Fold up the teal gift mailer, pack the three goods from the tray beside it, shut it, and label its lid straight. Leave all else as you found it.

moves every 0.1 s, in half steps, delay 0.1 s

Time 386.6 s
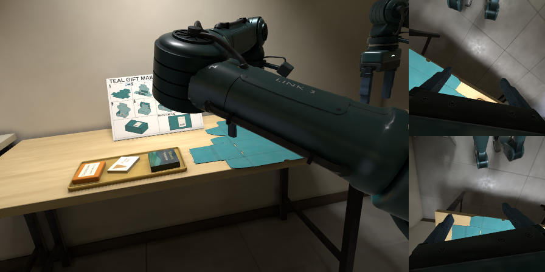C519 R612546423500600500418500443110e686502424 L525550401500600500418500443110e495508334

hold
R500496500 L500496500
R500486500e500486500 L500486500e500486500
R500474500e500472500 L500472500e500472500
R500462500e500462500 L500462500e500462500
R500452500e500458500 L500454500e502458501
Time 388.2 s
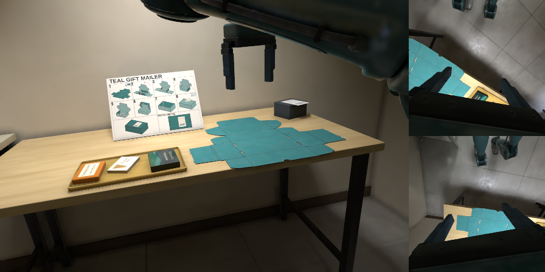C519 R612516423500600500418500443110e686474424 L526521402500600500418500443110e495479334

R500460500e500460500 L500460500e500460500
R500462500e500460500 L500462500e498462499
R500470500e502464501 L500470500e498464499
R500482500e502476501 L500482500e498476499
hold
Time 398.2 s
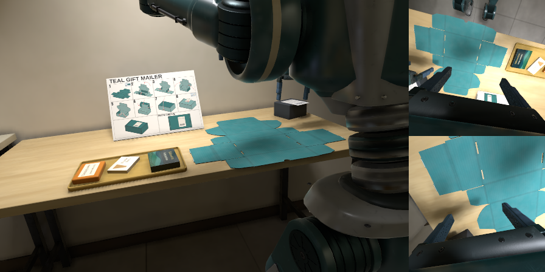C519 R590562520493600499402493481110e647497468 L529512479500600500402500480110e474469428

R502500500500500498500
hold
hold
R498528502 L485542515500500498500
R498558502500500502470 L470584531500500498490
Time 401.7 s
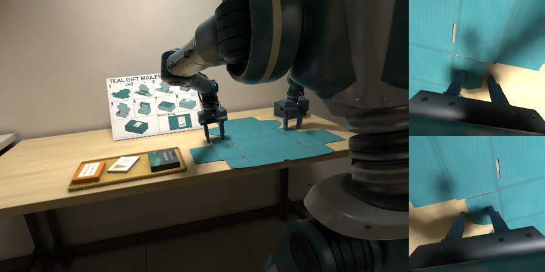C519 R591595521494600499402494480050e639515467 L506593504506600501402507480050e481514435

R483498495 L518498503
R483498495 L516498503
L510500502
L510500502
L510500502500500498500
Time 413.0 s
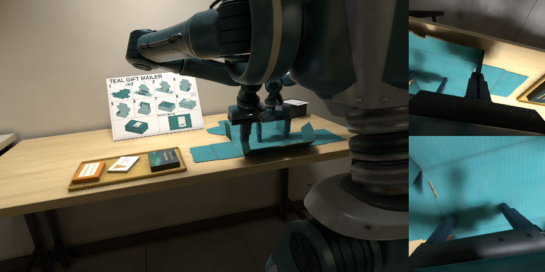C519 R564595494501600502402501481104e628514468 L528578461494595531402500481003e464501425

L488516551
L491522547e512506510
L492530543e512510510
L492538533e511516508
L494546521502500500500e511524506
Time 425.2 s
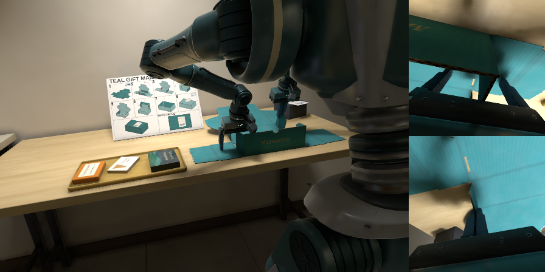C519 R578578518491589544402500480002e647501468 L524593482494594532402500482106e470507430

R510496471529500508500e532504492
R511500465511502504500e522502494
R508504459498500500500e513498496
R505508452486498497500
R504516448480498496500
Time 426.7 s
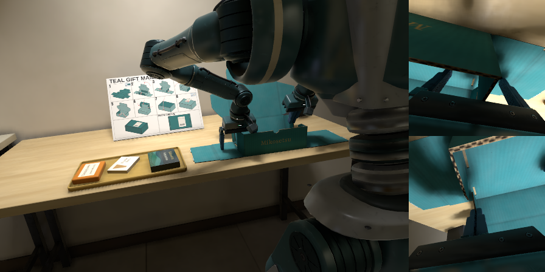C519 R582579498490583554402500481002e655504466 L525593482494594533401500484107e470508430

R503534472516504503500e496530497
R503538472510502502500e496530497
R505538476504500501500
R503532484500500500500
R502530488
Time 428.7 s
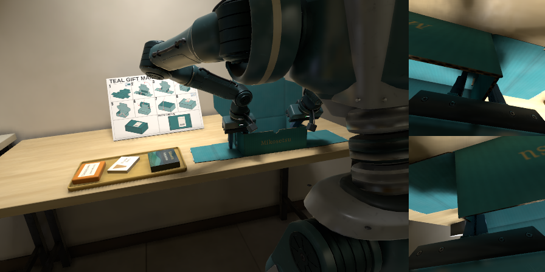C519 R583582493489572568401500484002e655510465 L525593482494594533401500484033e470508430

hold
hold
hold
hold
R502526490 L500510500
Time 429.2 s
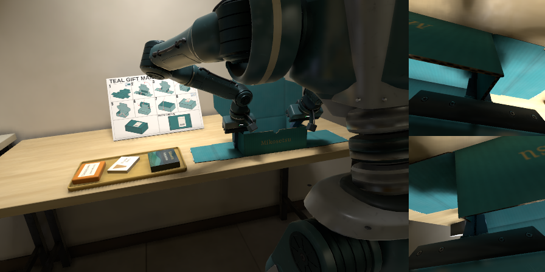C519 R583582493489572568401500484002e655510465 L525593482494594532401500484003e470508430

R501518494496500499500
R498508500498500500525
R498504502500500500500
R498502500500500500527
R502496492
R504482480
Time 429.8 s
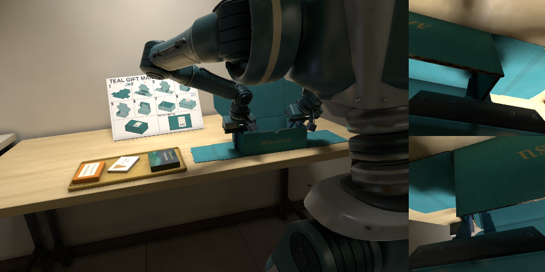C519 R582582492489572568401500483030e655510465 L525593482495594532401500484003e470508430

R509460463e515482499
R516446450498500502500e523472496
R529454455486496510500e559466481
R545470468472490517494e598460458
R560480475463486523500e628458429
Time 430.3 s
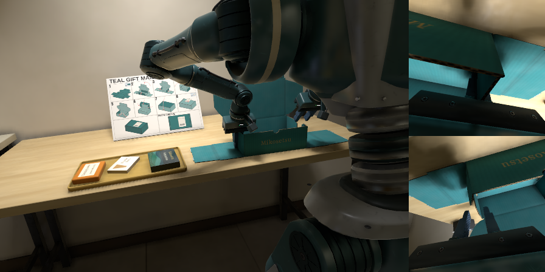C519 R589570481481578560402491480027e668502460 L525593482495594532401500484003e470508430

R563484478458486527490e627462410
R563482479458486527500e611466401 L500510500503498494500e500506498
R563482479458486527494 L500510500504498489500e488502490
R559482481460488527500 L500510500505500487500e483506484
R554484484462488527496 L500510500505500487500
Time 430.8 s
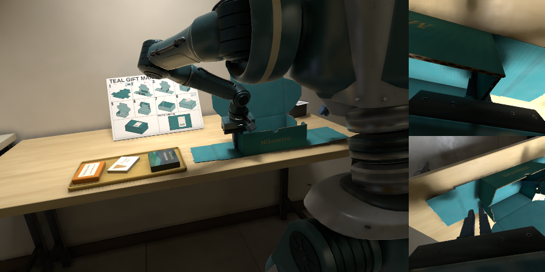C519 R605566474455586525411459478011e695495435 L525593482500594533401506484003e468507428

R548490485465488532500 L500510500505500487500
R541502486469490537495 L500510500505498487500
R532516490474492542500 L500510500505498487500
R520528494479494547500 L500510500505498485500
R515534499485498548500 L500510500505498485500
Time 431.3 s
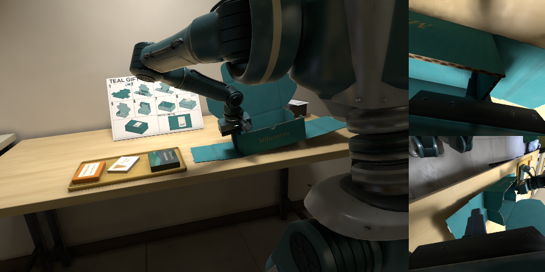C519 R615568471425566499434426487000e701498422 L525592482512593535403518484003e464509424

R510534500487500544500 L500510500505498487500
R508530502489500539500 L502510500504500489500
R504520503492500529500
R502512502496500522500 L502510500
R502512500495500515500
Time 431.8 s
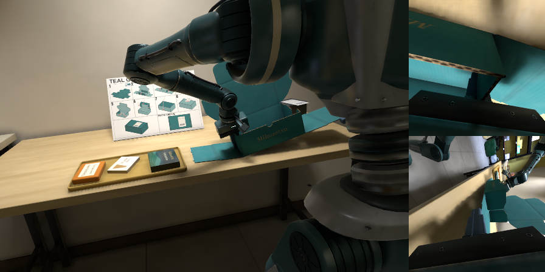C519 R617574471408540494461408493000e700507425 L525592482518591536404525485003e461509421

R504512501495500513500
R504512503495500513500
R504512503495502513500
R493510513495502513500e487552493
R478510530496500509500e477560504
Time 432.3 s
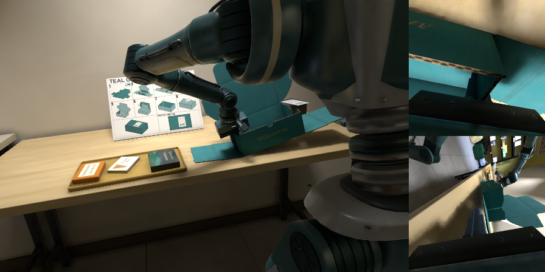C519 R618577472404528492472404497000e698518422 L525592482518591537404525485003e461509421

R463508546497500506500e468560516
R458506551e463554521
R466498540500500498500e472536517 L502510500500498500500
R481490523501500494500e490510508 L502512500499498504500
R490488510502500490500e501496504 L502512500498498510500
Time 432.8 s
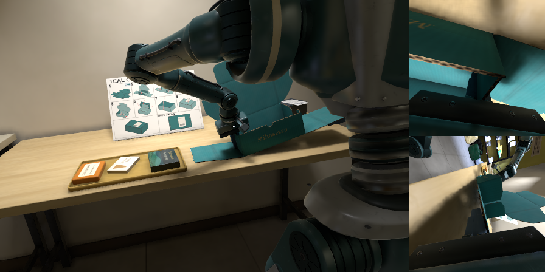C519 R609577482404527492473404498000e691530426 L525592482516592536404523484003e462509422

R492496509501498486500e498496508 L502514500497500514500
R490502510501496484500e496496511 L500514500497500516500
R482500511503496484500 L500514500496500520500
R474500509503496484500 L500516500496500522500
R468502508501496486500 L500516498496498522500
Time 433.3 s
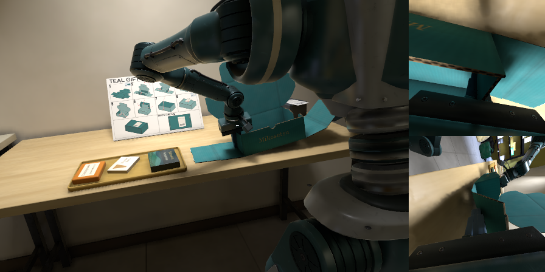C519 R608577485410542490458409495000e690528429 L525592483506593536402512484003e466508426

R464500505500498490500 L498516498494498521500
R465496501502498492500 L498518498492500519500
R460488505502498488500 L498524498493500515500
R455482512502496480500 L497532495
R456480516503496476500 L497534495
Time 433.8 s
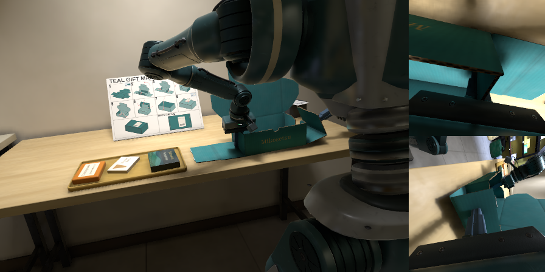C519 R599575487416554488447416492000e687527435 L525592483496594534401502483003e470508429

R458484518503496476500 L497534495497500504500
R460486519503496476500
R462486517505498476500
R461486513503498482500
R462486509502498492540
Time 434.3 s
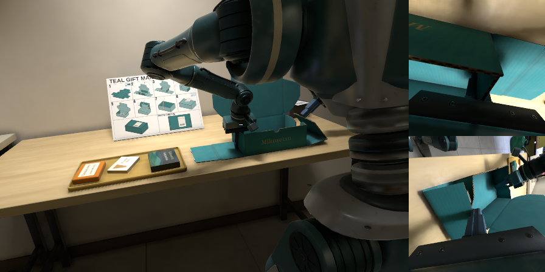C519 R588571491430570489431429488000e679523446 L525593483495594533401500483003e471508430

R464500505498500498540
R465518499500500498540
R470530498503500486540
R478534498503500472540
R484530499506500460500
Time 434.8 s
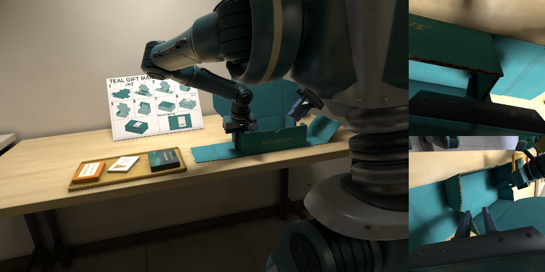C519 R580574491437577490424436487033e672524451 L525593483494594532402500483003e471508430

R494536499507500452519
R500544498507500451500
R505550495506500448496
R504544499505500450500
R506524503507500451489e432478534
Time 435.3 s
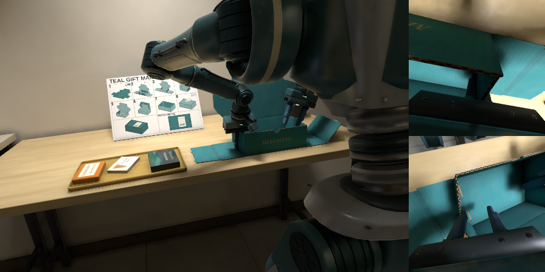C519 R580581491478597496404477484045e658520461 L525593483494594532402500483003e471508430

R508526502512500460500
R506528503521500476495
R504528503526500491500
R500528502529500499500
R500534498528502503500
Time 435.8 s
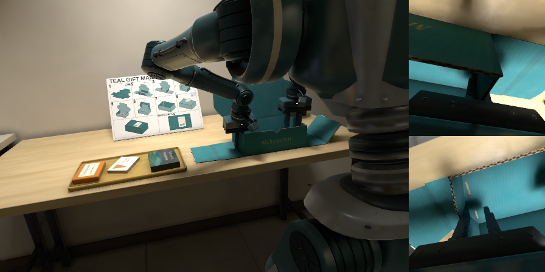C519 R581586492498599517401501483032e652518464 L525593483494594532402500483003e471508430

R503542496525502507500
R503542493517500507500
R502514498509500506493
R506502501
R507502503500500500485
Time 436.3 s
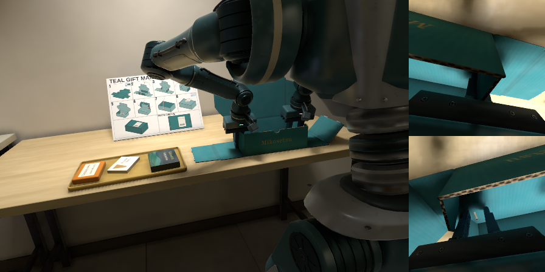C519 R582591491495595531401500484025e656521461 L526593483495594533401500484003e471508430

R506502503
R506500503498500500492
R506500503
R503500505500500500493
hold
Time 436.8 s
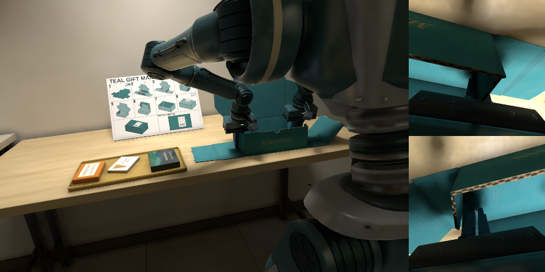C519 R584591491495595531401500483000e657521461 L526593483495594533401500484003e471508430

R500502502
hold
hold
R500466490
R502430478e517464505
R505414474
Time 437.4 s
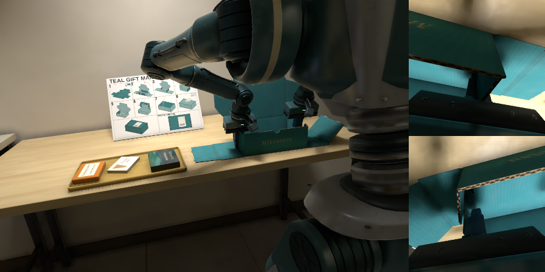C519 R584583489494595531401500483000e659517461 L526593483495594533401500484003e471508430

R510420471497498504500
R531438465492498519500 L494528497501500494500
R555460458489496535500 L494526497502500488500
R571474450485494544500 L496522499502500488500
R575478449483494548500 L498520500502500488500e488508488
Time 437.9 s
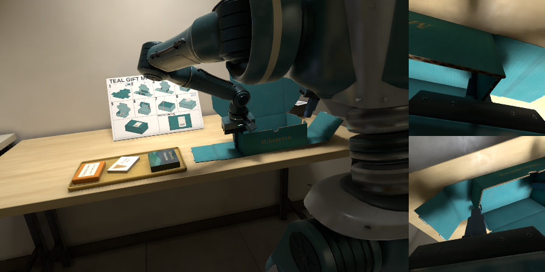C519 R594568477473593524405477481000e682510449 L526593483501594534401507484003e468509428

R576478452482494550500 L498518500503500486500e487510485
R570482454484494550500 L498516500503500484500e483508482
R551500469484496550500 L500514500503500484500
R532518484483498548500 L500512502503500486500
R519530496483500544500 L502512502502500488500
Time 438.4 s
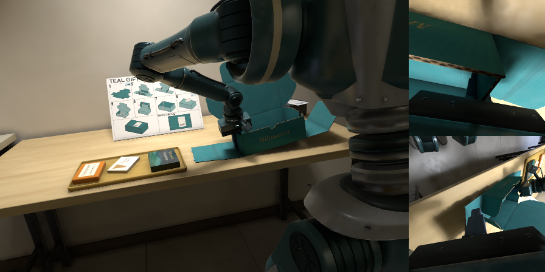C519 R610566466433574509426435484000e703502419 L525593483513593536403519485003e464509424

R512538500484500542500 L502510502502500488500
R508542502483498544500 L502508502502500488500
R508544502483498546500
R505540507485500544500e485558513
R498530520489500539500e480574510
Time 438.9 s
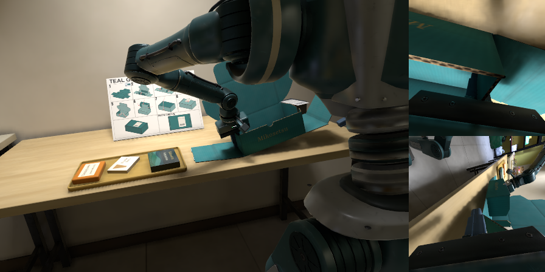C519 R613576466409542500458409496000e701510421 L525593483518591537404525485003e462509422

R490520533491498527500e476574510
R479510547495496513500e470568517
R471504556499494506500e465560524
R468502559500494502500e460556529
R474502550e465544524
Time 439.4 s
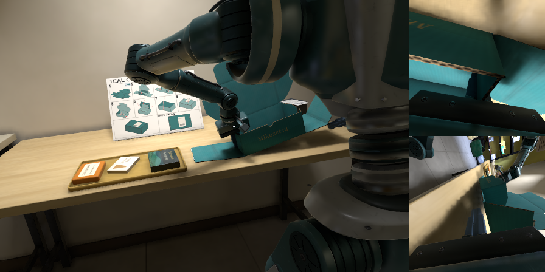C519 R607579479404529494471404498000e692528426 L525593483518591537404525485003e462509422

R487502526498498500500
hold
hold
hold
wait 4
R499494504501500496500 L502510502500500502500
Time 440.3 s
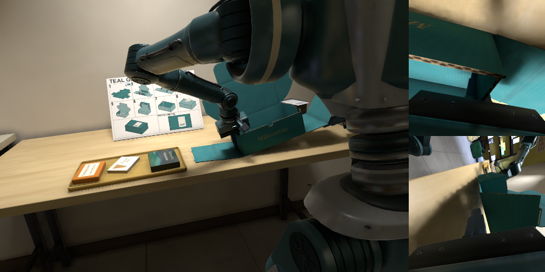C519 R606579482405529493471404498000e690530427 L525592483518591537404525485003e462509422

R497488506502498492500 L502510502499500506500
R494496509502498490500 L502510502498500510500
R492506511500498488500 L502512502497500514500
R488510510500496488500 L502512500497500518500
R482508509500496488500 L502512500496500520500
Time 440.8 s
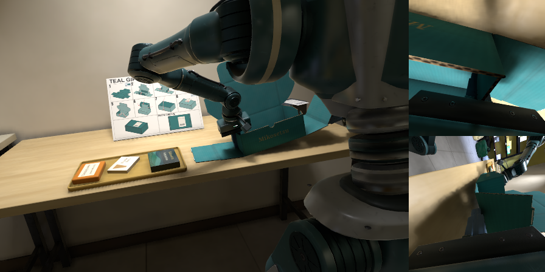C519 R606579484408538492462407497000e690528430 L526592483512593536403518485003e464509424

R480504506 L502514500497500518500
hold
hold
hold
R482498497500498500500 L502516498495496517500
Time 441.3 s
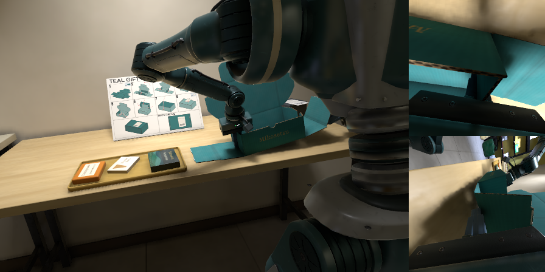C519 R605580485410543491458410496000e689528431 L526592483507593536402513486004e466508425

R482500499500498498500 L502518498494496523500
R476500499501498496500 L500522498491498527500
R467500502501496494500 L498526498491496527500
R461500501500496492500 L498530498
R457498502500496490500 L499534496491496517500
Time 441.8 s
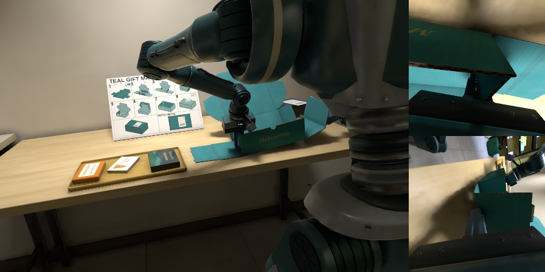C519 R604581486413549491452413494000e688527433 L526591484497593537401503486008e469508429

R453490503501496486500 L495538495
R451484511501496482500 L490542498e529512520
R462484515504496478500 L495536495497496507500e518510512
R465486512504496478500 L495532495501496504500
R465490512502498480500
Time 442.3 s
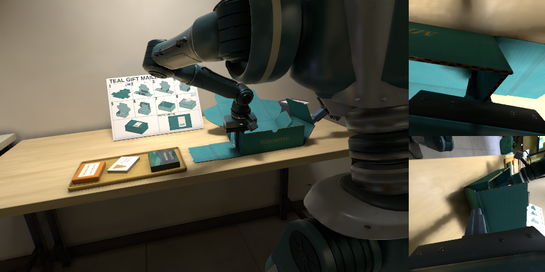C519 R594578488423563489438422490000e683524442 L526593484495595531401499485003e472507431

R467494514501498482500 L497530493506498503500
R478498510
R493502507501500496500
hold
hold
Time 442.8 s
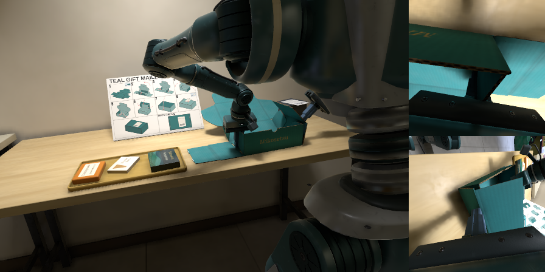C519 R589577490430571489430430488000e679523446 L526593484494595531401499484003e472507431

R523502508500496502500 L500522498502500500500
R550502516500492502500 L500516502500500500528
R560502518500490500500 L500514502
R558500517500490498500 L500514502502498500529
R557490521503492494500 L498514502
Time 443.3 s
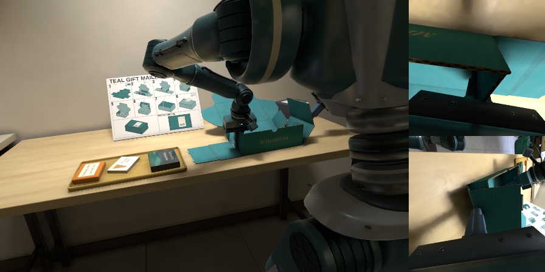C519 R599577493431571485431429484000e682522444 L526593484494595531401499484003e472507431

R550474524508494489500 L494514501502496500540
R541450528516498481500 L492514500502494500540
R531430530524500472510 L490514500502494500540
R513422529528504469508e511446508 L489514496502494500540
R492426529528506469511 L489514496502494502540
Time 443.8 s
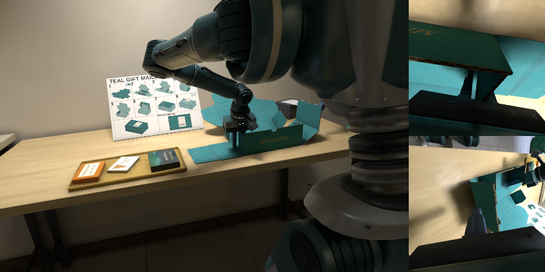C519 R610564499444583494421445474006e686512444 L525593484494595531402500481026e471507430

R462436527528506469500 L491514494502494502539
R434446524530506469516 L491514494502496500540
R419458521530508473500 L489514494502496500534
R413470520529510475510 L489514494502496500538
R409486519526510479500 L491514494502496500500
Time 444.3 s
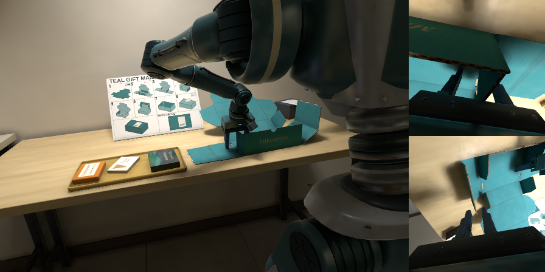C519 R596549506469593521408477469026e673505456 L523593484493595531403500477071e470508430

R407500517526510481507 L491514494502496502531
R408508515526510483500 L493516495
R412508514525508486507 L497518495502498500500
R446506508516504491500 L495528493
R481504503 L496540491502500500500
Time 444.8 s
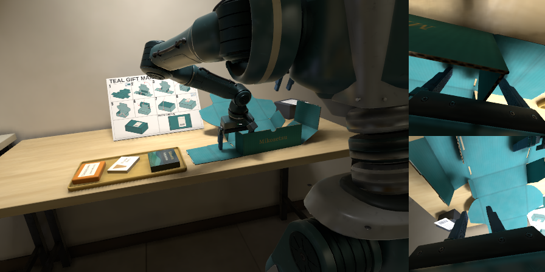C519 R573549511487588545404499474045e650505467 L523593483492595532403500474106e470508430

L496542489
hold
hold
hold
hold
hold
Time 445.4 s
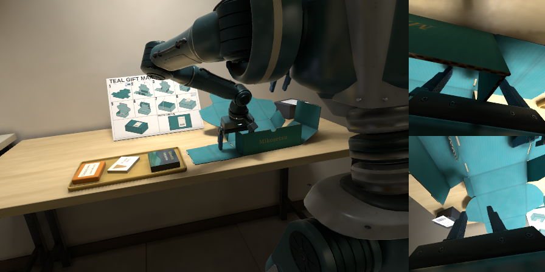C519 R572549511488588546403500474045e650505467 L523593483491594532403500474106e471508430

R497502504
R497502506
hold
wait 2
R504534511506500503500
R511566518511500504500e522526490
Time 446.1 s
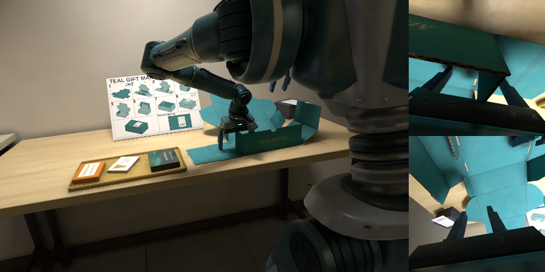C519 R572551512487587547403500474045e651506467 L523593483491594532403500474106e471508430

R517582519514498503500
R514576521514498503500
R510570520511498504500
R506562523507500503496
R499552526504500501500
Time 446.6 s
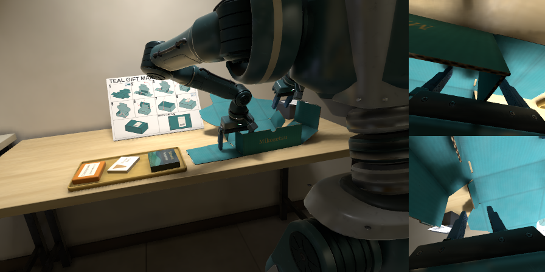C519 R576570517484581556404500473042e655516464 L523593483491594532403500474106e470508430

R491542527502500500492
R488528518
R488516510
hold
hold
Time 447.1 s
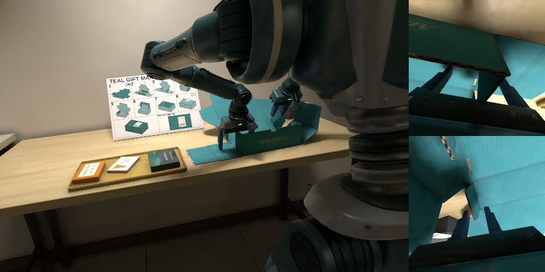C519 R574576521483580557404500472034e651519464 L523593483491594532403500474106e471508430

hold
R498502502500500500466
hold
hold
hold
hold
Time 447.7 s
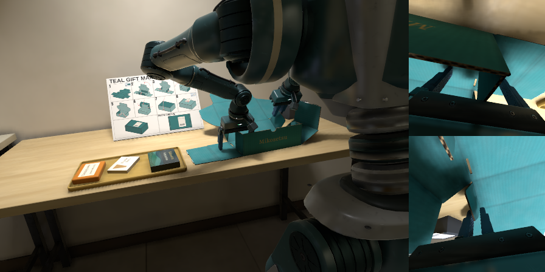C519 R574576521483580557404500472006e651519464 L523593483491594532403500474106e471508430

hold
hold
hold
hold
hold
R507502493504502499500
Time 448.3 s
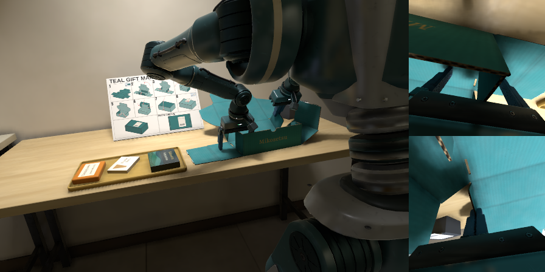C519 R573576520482580557404499471002e651519464 L523593483491594532403500474106e471508430

R510500480506504501500
R512502470500502498500e517496495
R511504465491500496500e510490500
R509508461485500495500
R508514459483500495500
